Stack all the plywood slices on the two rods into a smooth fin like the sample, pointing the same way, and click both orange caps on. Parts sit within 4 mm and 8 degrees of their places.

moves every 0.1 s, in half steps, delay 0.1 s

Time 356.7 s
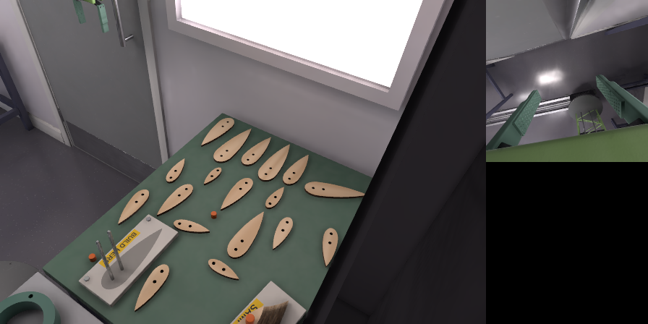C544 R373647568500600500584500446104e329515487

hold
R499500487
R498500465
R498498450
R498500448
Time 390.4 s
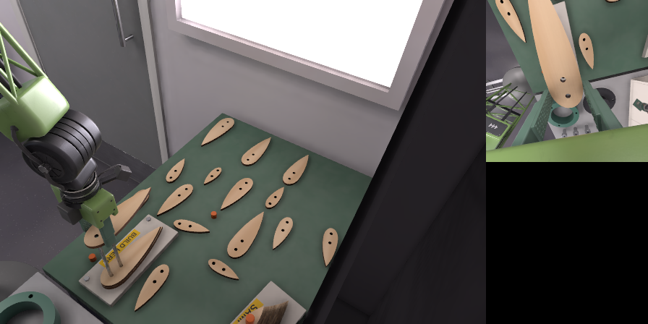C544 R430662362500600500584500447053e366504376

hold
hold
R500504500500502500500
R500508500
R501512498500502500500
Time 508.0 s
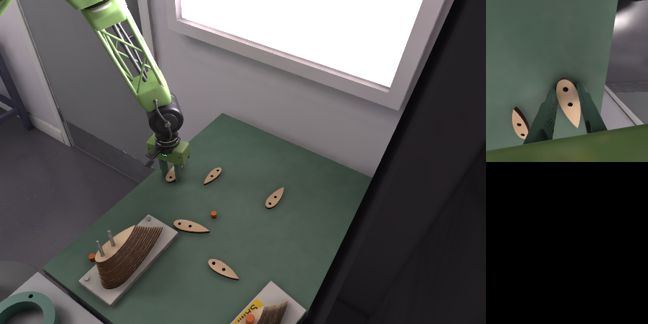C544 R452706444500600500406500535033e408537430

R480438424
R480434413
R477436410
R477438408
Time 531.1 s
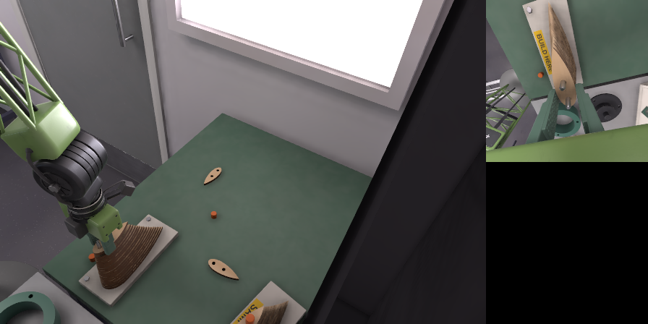C544 R430673362500600500584500446030e375509374

hold
hold
R500500500
R500500500500500500508
hold
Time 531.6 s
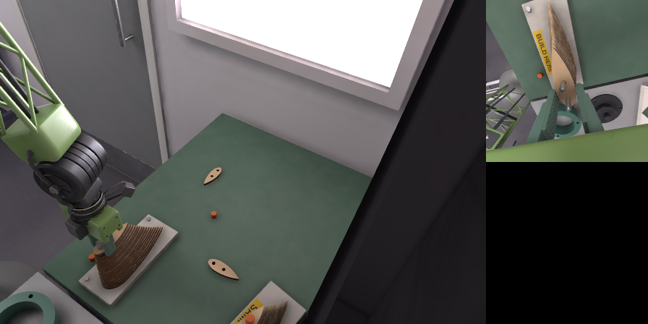C544 R430674362500600500584500446030e376509374

hold
hold
R500496500500502500500
R500476500500506500500
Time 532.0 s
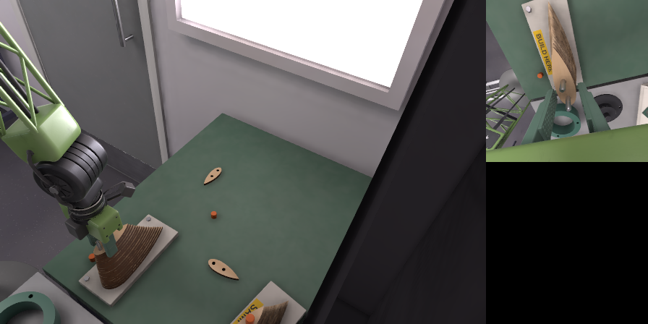C544 R430674362500600500584500446038e376509374

R506454500500512500500
R530442505500526500500
R558450510500542500500
R583484512500554500500
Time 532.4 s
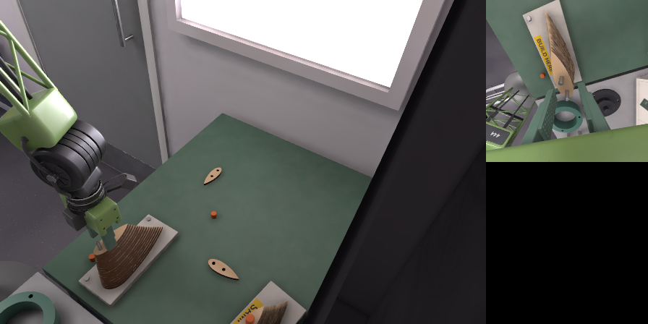C544 R433666362500600500578500438038e370506375

R593522514500562500500
R592548516500564500500
R584554515500564500500
R579556513500566500500
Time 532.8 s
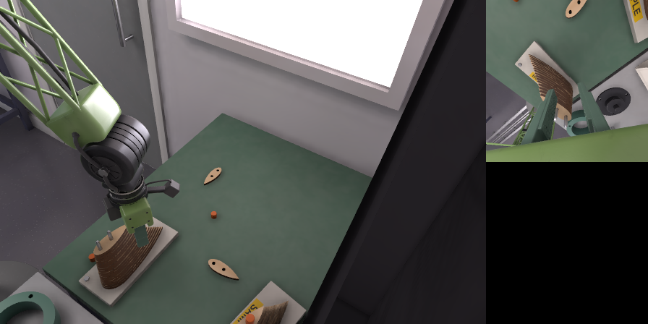C544 R452668366500600500544500410038e382512377

R577560512501566498500
R574564513501564498500
R575566511501564498500
R575570511500562500500
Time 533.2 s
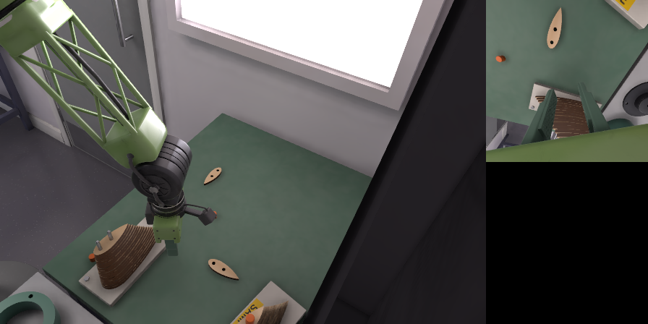C544 R468680368500600500497500400038e399525377

R570568512498556499500
R562562511499544497500
R550552509501534498500
R536540505501524498500
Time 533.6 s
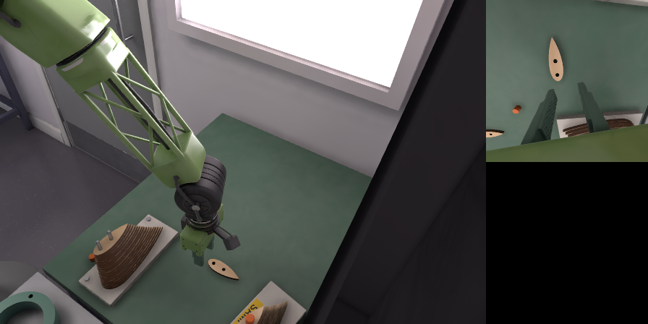C544 R483695371499600500458499409038e415539378

R525532503501516498500
R512518502
R504506500500502500500
hold
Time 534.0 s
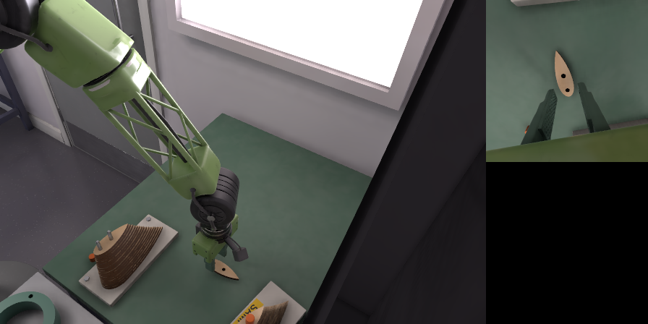C544 R489701371500600500446500416038e421545378

hold
R500512500
R500524500
R500528500
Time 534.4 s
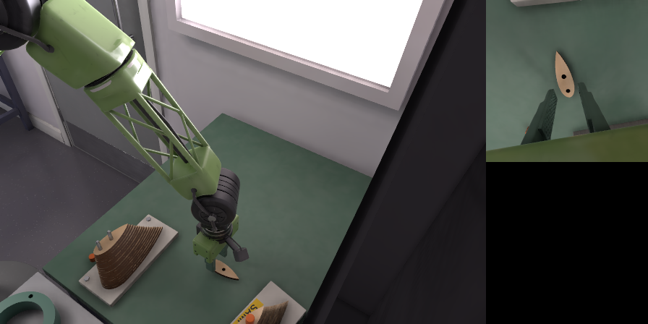C544 R489702372500600500446500416038e421546378

R500522500
R500516500
R500512500
hold
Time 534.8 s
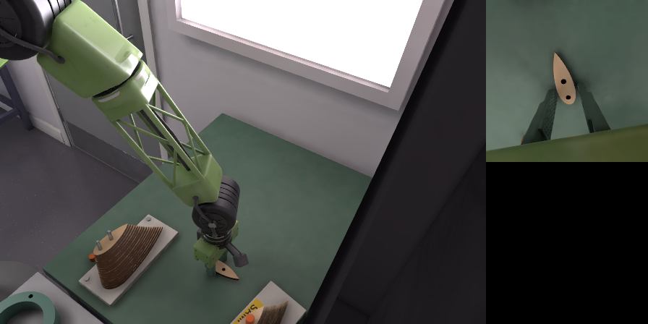C544 R489707372500600500446500416038e424549378

hold
hold
R500500500500500500489
hold
hold
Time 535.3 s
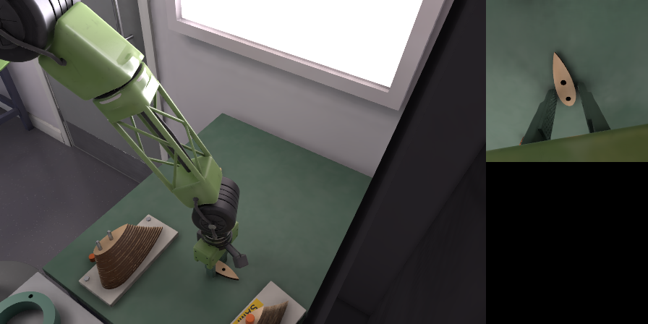C544 R489708372500600500446500416038e424549378

hold
R496488500500498500497
R488466498498490499500
R474444496498478499500
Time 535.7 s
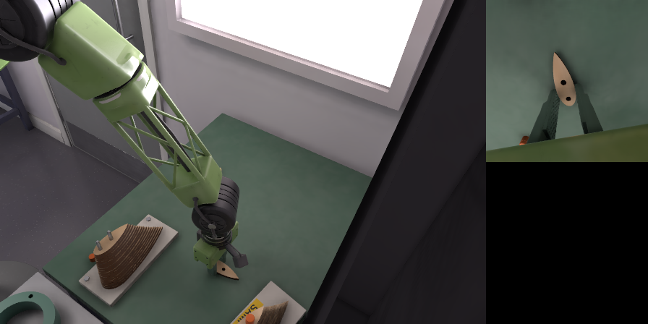C544 R489707372500600500447500415028e424548378

R453430493500464500500
R440422490500452500500
R430422488500442500500
R427426489500438500500
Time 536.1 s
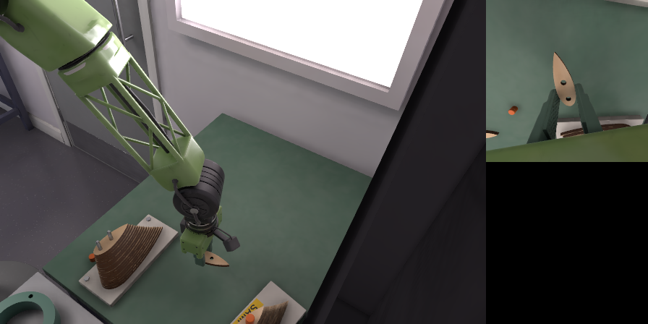C544 R480693370501600499469500405028e412536378

R426430487501436503500
R425434489499436502500
R428440487499436502500
R425440489499436502500
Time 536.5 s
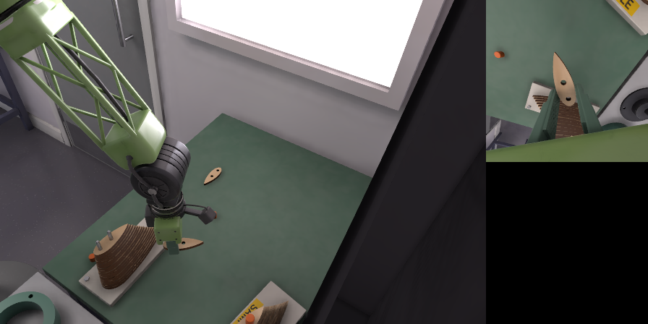C544 R464678368501600500516500401028e395522377

R421440487499436502500
R419442488499438502500
R416448485501440503500
R420464486501448503500
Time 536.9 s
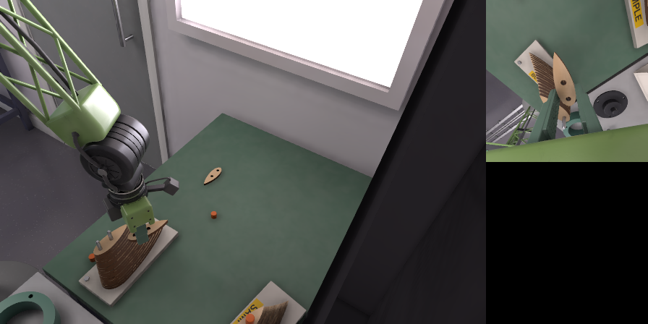C544 R447665365501600499559499419028e378510377

R427482489500460500500
R446504495500472500500
R468520494499480502500
R488524498499488502500
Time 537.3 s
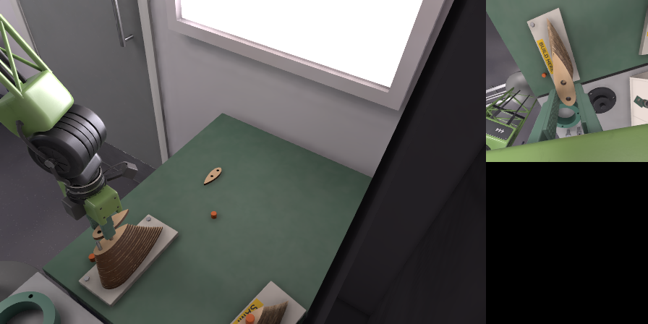C544 R432661363501600500581499442028e366503376

R496514500
hold
hold
hold
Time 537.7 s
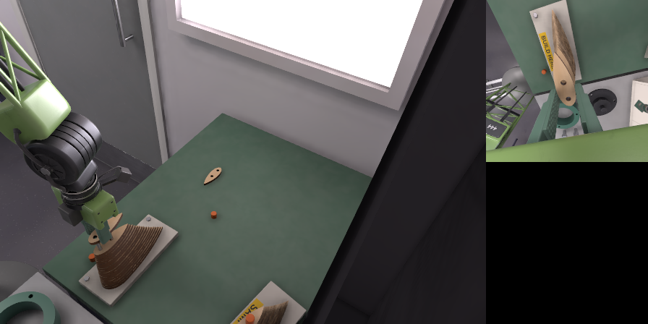C544 R430664362500600500584500446028e367504376

R503504499
R503508499
R503512499
R500512500
R500516500
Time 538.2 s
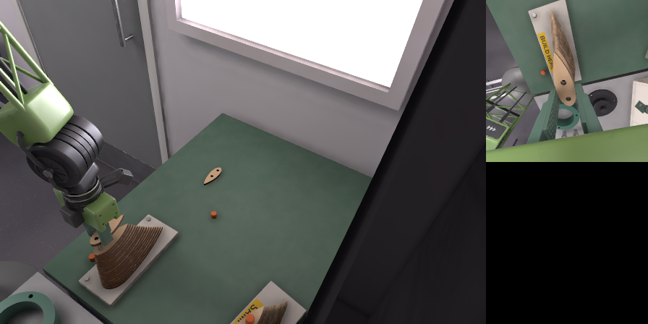C544 R431665362500600500584500446028e369505375

R500520500
R500524500
R500522500
R500516500
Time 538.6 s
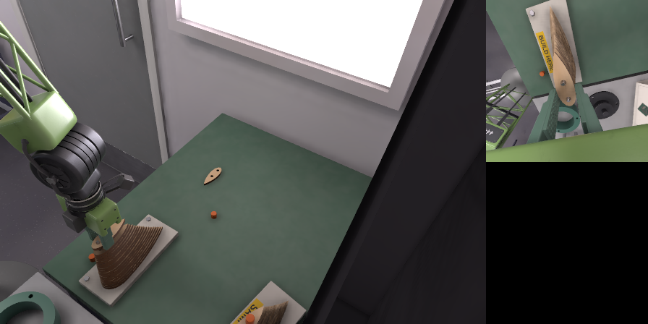C544 R431669362500600500584500446028e372507375

R500510500
R501506498
hold
R500500500
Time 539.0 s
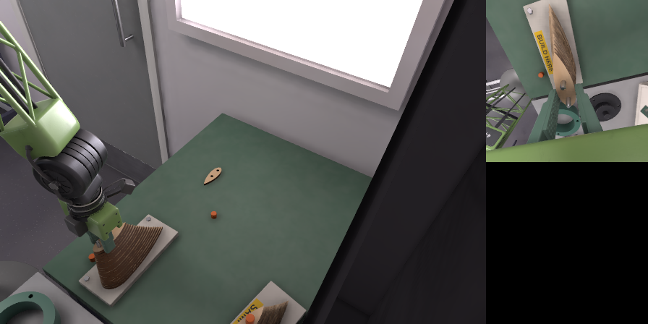C544 R431672362500600500584500446028e375508374

hold
R500500500500500500508
hold
hold
hold
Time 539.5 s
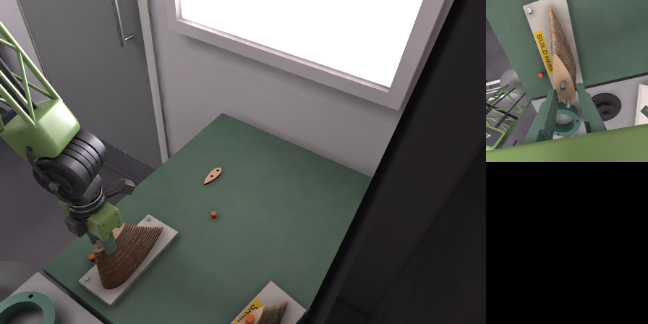C544 R431672362500600500584500446036e375508374

R502496501
R506482511
R514470525
R529482552
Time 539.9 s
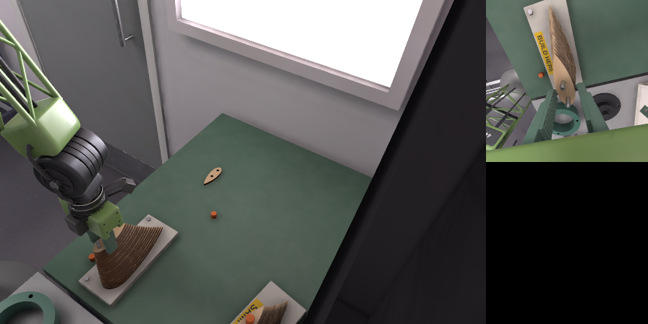C544 R431671363500600500584500446036e374508375

R548504576
R557522590
R555526592
R555530592
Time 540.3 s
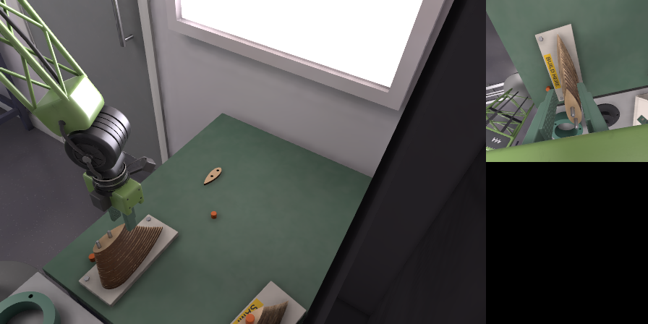C544 R440670378500600499584500446036e378509384

R557532592
R555534592501502498500
R556536590
R556536590
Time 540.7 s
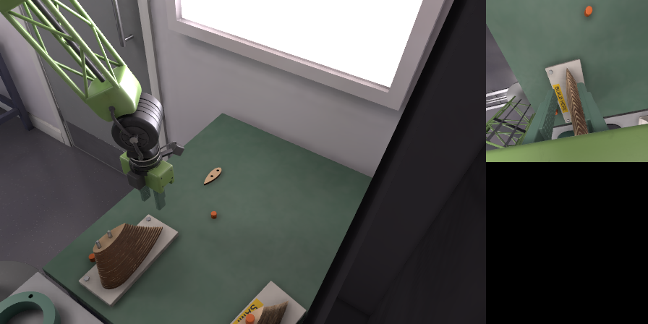C544 R452677397500600499584500446036e389516395

R554536589
R554538589
R556540590
R556540590502502501500
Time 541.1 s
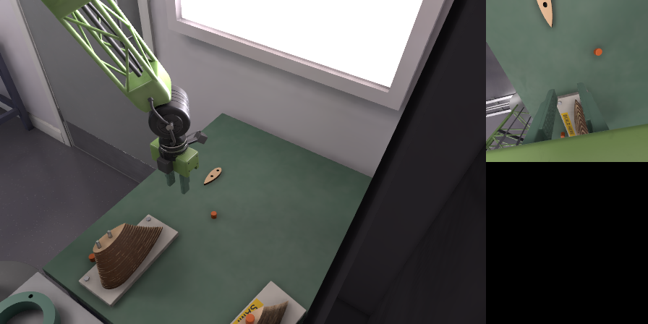C544 R464684416500600499584499445036e400525408

R554538589
R551540584
R548540581
R543536572501500498500
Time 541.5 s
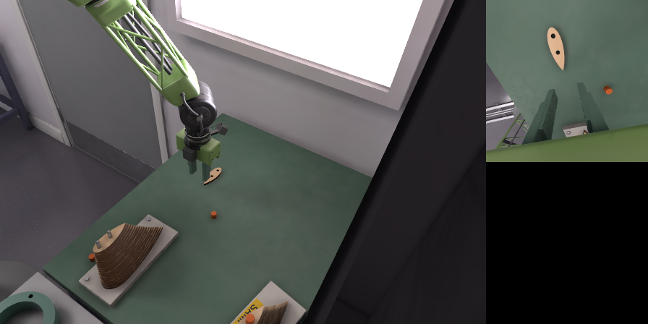C544 R475693435499600500583500445036e410536420

R537530559
R528524545
R518522531
R511512517
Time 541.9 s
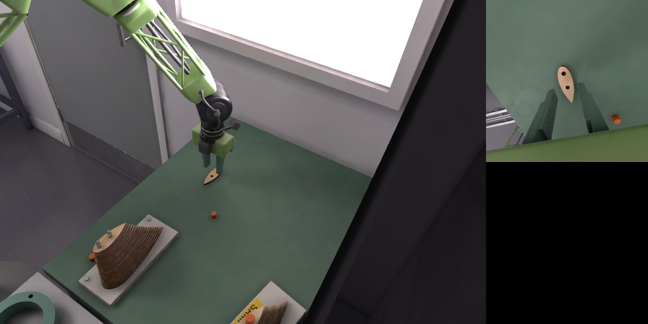C544 R483700448500600500583500444036e416545429

hold
hold
hold
R498514499
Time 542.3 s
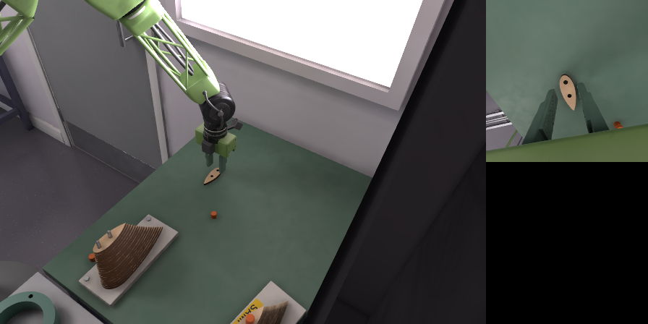C544 R485701451500600500583500445036e417547430

R498526499
R500530500
R500522500
R500514500
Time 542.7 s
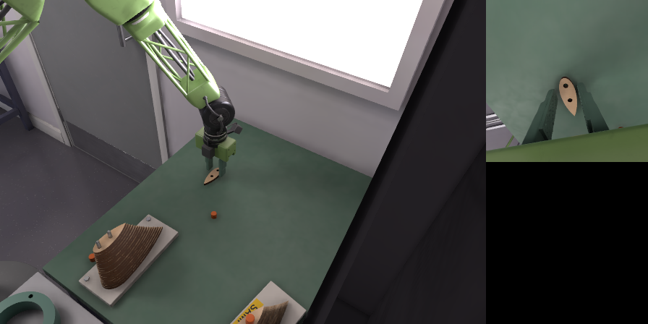C544 R485706451500600500583500445036e419549431

R500510500
hold
hold
hold
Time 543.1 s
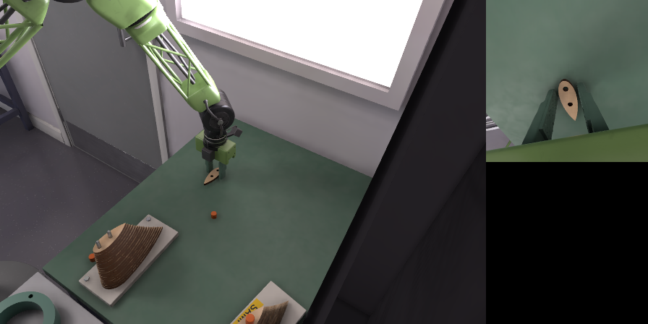C544 R485708451500600500583500445036e420551431

R500500500500500500489
hold
hold
hold
R496492494500506500500
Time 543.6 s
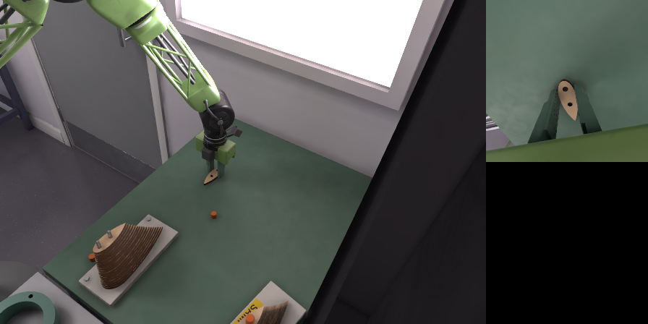C544 R485708451500600500583500445026e420551431

R489474483500514500500
R479458464500528500500
R469450445500544500500
R464450433500556500500
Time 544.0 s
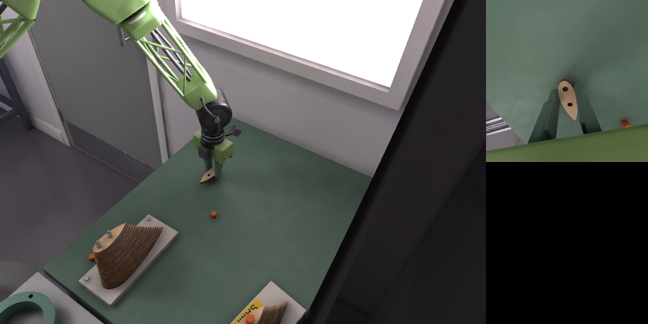C544 R482703447500600500577500436026e417546428

R463452430500562500500
R463456434500564500500
R464460437499564502500
R465460441499562502500
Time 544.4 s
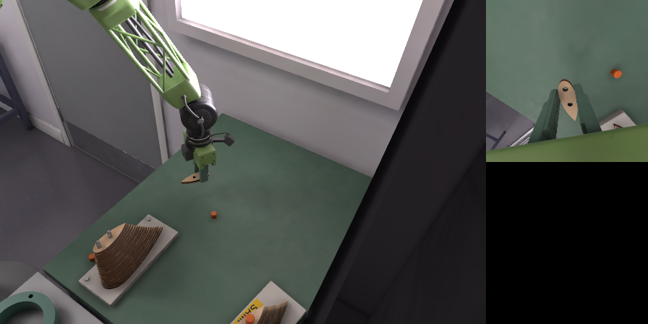C544 R474693432501600500541500409026e409535418

R468464443500562500500
R468466445500564500500
R468466443499564502500
R468466445499562502500
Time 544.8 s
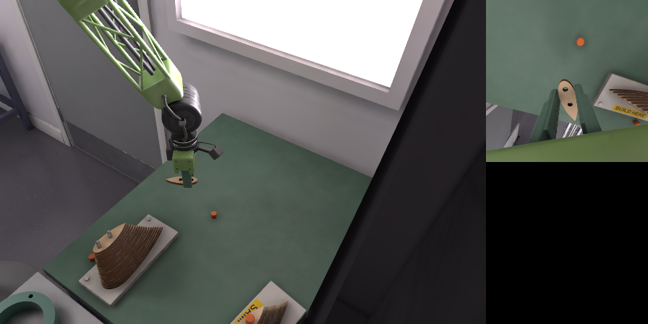C544 R467685420501600500495500400026e401527409

R468468445500562500500
R467470447500564500500
R467470447500564500500
R467468447499562502500
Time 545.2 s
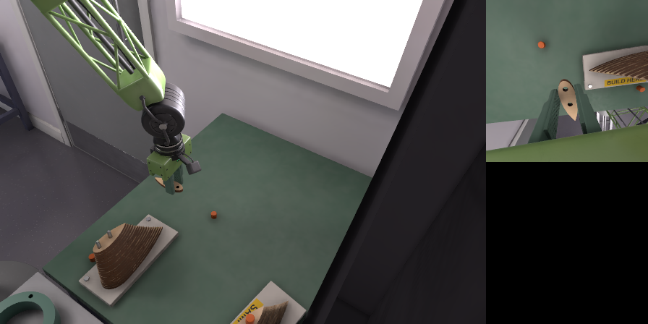C544 R460678408501600500450500413026e394520402

R468468445499562502500
R468472445500562500500
R466470444500564500500
R461470445500564500500
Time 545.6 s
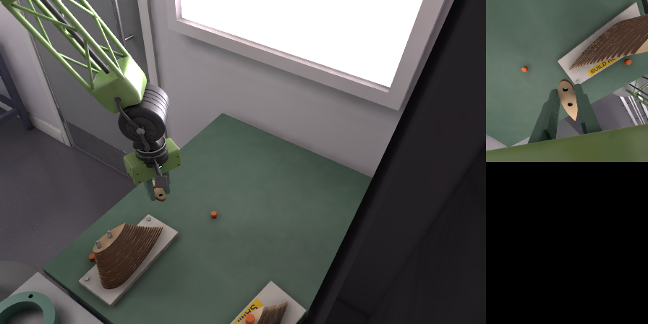C544 R453671396500600500416500446026e386514394

R462470443500562500500
R461472440499562502500
R460472437499562502500
R457474434500562500500
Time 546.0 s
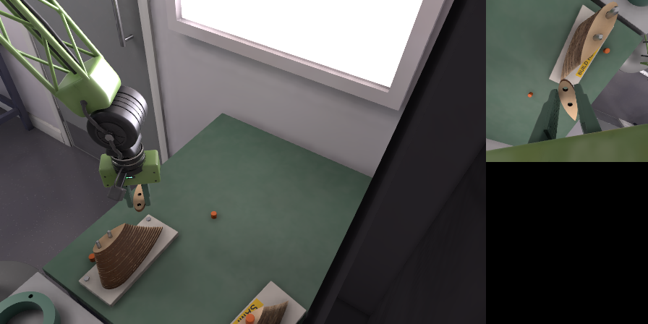C544 R445665384500600500401500490026e376508387

R454476431500562500500
R457484432499556502500
R461496440499546502500
R468510454498536499500
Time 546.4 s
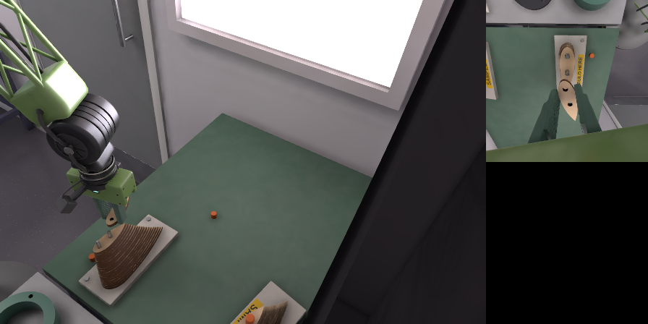C544 R435660370500600501406500535026e367504380

R482520469498526499500
R490520486499516502500
R498512495
hold
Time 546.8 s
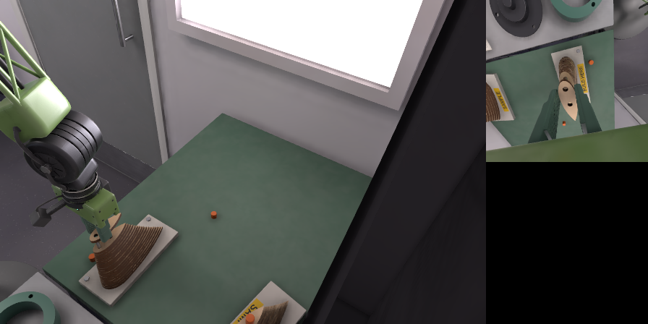C544 R430663362500600500415500553026e367504376

hold
R500500500
R500502500
R498506499
R498510499
